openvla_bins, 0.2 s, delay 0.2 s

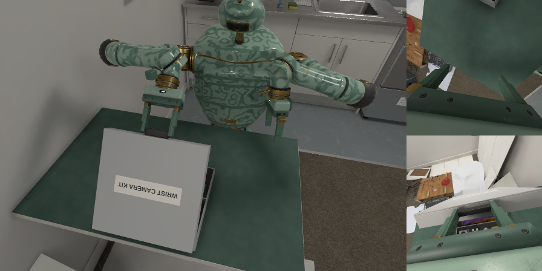R -130 -15 722, -18 98 -10, -97 -17 15, 70. L 237 -18 868, -1 88 47, -2 -47 88, 110. Base. Camera 798, 1 -73 -69

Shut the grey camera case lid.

131 127 144 132 128 128 146 128 128 128 128 128 128 255 128 128 128
